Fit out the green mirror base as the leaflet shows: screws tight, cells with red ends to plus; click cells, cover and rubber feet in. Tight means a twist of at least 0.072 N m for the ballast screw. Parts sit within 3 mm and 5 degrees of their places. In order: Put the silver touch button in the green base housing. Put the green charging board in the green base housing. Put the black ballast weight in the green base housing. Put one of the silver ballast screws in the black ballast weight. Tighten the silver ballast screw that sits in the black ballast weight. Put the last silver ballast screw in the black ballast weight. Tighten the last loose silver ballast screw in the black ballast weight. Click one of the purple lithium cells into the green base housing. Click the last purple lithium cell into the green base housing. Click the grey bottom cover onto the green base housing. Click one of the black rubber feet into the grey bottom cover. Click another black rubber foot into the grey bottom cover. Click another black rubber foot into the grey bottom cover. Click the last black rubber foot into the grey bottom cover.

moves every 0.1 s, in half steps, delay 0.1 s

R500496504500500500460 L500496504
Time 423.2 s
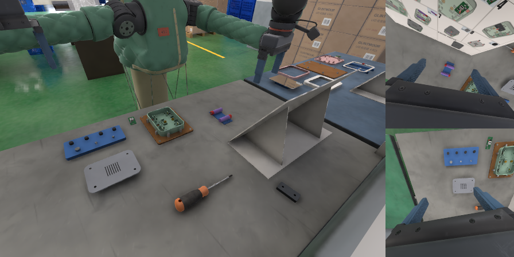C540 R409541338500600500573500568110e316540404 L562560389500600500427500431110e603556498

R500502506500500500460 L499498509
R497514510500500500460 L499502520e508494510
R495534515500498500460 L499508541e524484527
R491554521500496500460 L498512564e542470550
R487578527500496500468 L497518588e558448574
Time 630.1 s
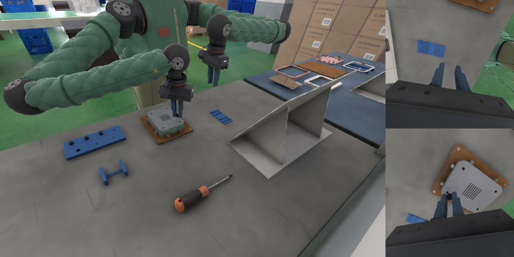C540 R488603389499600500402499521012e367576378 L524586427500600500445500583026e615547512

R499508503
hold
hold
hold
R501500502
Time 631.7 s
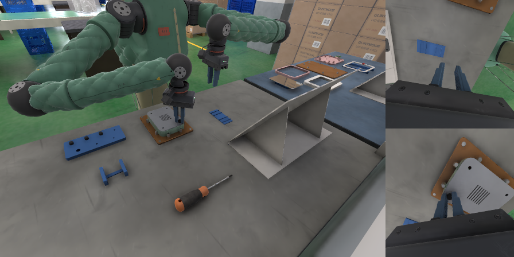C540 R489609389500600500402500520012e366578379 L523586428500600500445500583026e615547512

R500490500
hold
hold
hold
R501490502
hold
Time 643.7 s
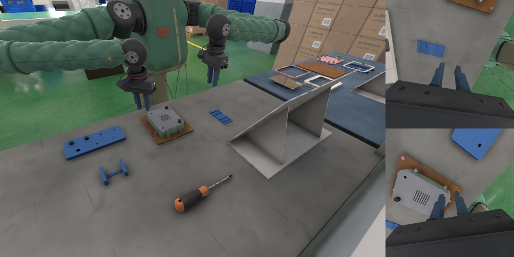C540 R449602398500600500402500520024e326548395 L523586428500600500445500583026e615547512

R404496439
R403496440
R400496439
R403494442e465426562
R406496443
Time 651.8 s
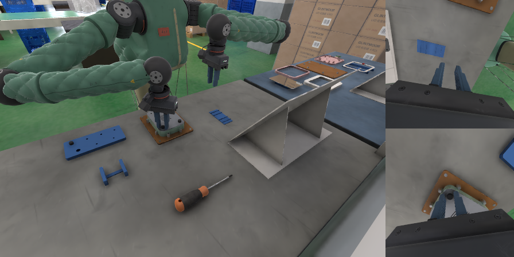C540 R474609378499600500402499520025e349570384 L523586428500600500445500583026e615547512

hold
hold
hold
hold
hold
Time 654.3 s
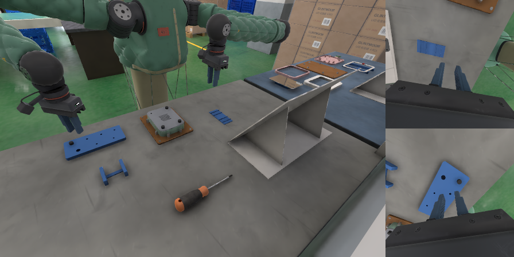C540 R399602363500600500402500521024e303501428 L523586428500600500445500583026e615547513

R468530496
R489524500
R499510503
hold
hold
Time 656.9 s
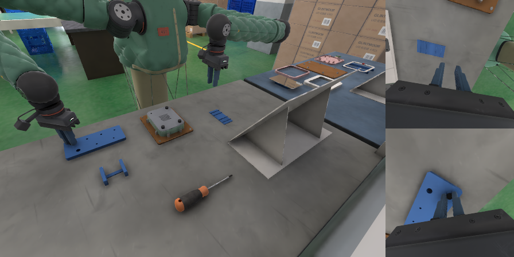C540 R393615362500600500402500521013e303500429 L523586428500600500445500583026e615547513

hold
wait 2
R501486502
R501476502
R499460503
R502446506
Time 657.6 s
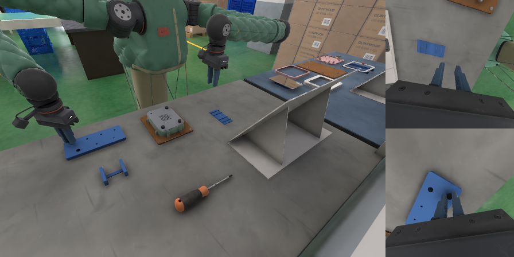C540 R393613362500600500402500521012e302499429 L523586427500600500445500583026e615547513

R519438514
R539440527
R567460544
R588484557e517552450
R599498564
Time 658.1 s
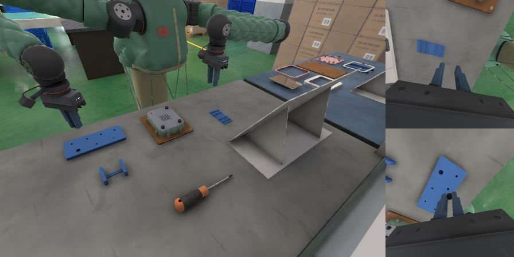C540 R403600368500600500402500521012e302497431 L523586428500600500445500583026e615547513

R602498567500500500500
R598498566
R597496564
R600496567
R600498565
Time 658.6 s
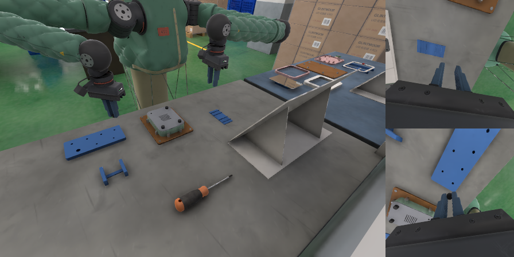C540 R430600385500600500402500521012e309516415 L523586428500600500445500583026e615547513

R596498563
R592500562
R581506556
R565512545e579604451
R539518527
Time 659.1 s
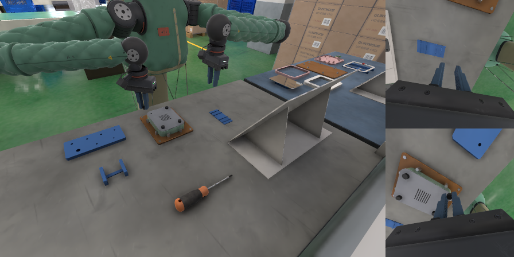C540 R454601401500600500402500521012e327551395 L523586427500600500445500583026e615547512

R514520514
R502512506
R499504503
hold
hold
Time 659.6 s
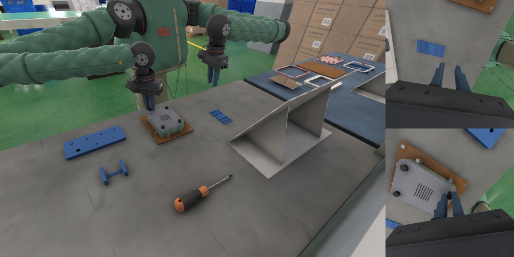C540 R458605403500600500402500520012e333558391 L523586428500600500445500583026e615547512

R501502502
R501506502
R501510502
R501510502
R501510502
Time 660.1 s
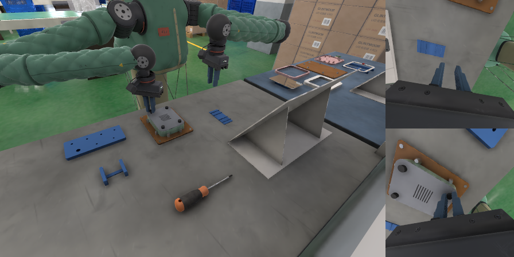C540 R458607403500600500402500520012e333559392 L523586428500600500445500583026e615547512

R501510502
R501510502
R501508502
R501508502
hold
hold
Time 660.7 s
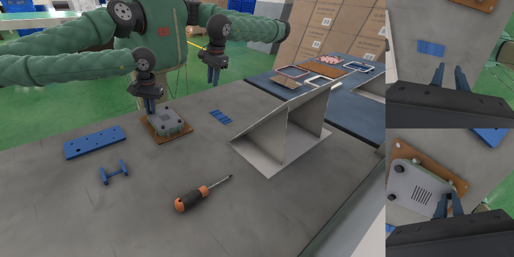C540 R458609403500600500402500520012e333560392 L523586428500600500445500583026e615547512

R501500502
R501492502
R501490502
hold
hold
hold
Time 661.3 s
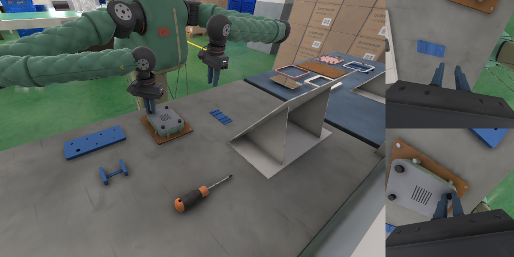C540 R458608403499600500402499520012e333560391 L523586427500600500445500583026e615547512

R501498502499500498514
R501500502499500498512
hold
hold
hold
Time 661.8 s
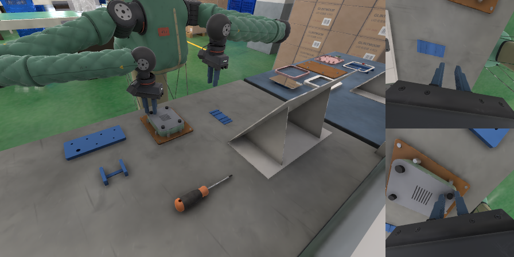C540 R458609403500600500402500520024e333559392 L523586428500600500445500583026e615547512

hold
hold
hold
hold
hold
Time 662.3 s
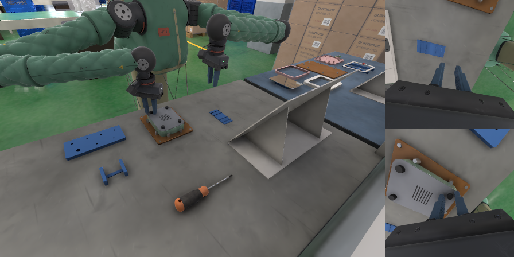C540 R458609403500600500402500520024e333559392 L523586428500600500445500583026e615547512

R499490503500500500540
R499480503500500500540
R501464504500500500540
R500452500500500500522
R495438487
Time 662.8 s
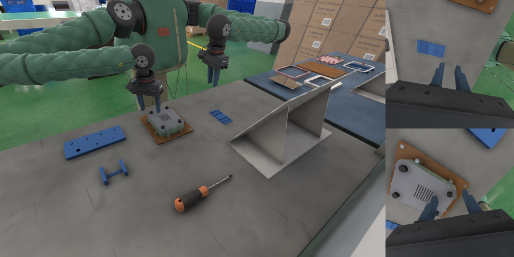C540 R458606403500600500402500521059e333559391 L523586428500600500445500583026e615547512

R490428470
R484430450
R479438437
R480448439
R484458450
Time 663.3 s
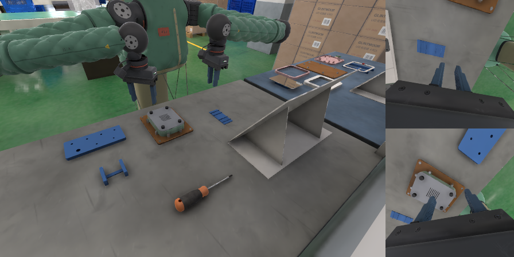C540 R455588392500600500402500520070e330551392 L523586428500600500445500583026e615547512

R489470468
R494482481
R497490493
hold
hold
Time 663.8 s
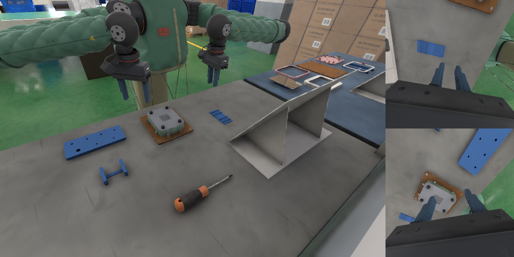C540 R452582383500600500402500520070e328548393 L523586428500600500445500583026e615547513

hold
hold
hold
hold
hold
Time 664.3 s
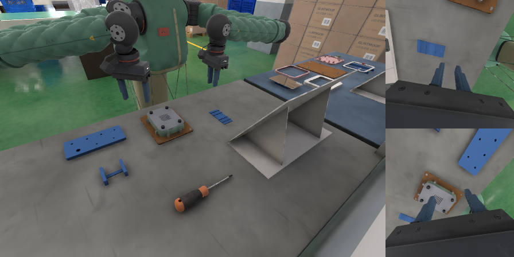C540 R452582383500600500402500520070e328548394 L523586428500600500445500583026e615547513

hold
hold
hold
hold
hold
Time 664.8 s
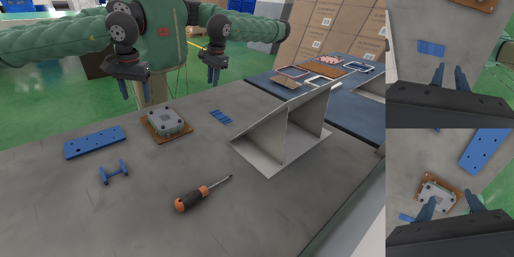C540 R452582383500600500402500520070e328548394 L523586428500600500445500583026e615547513

done
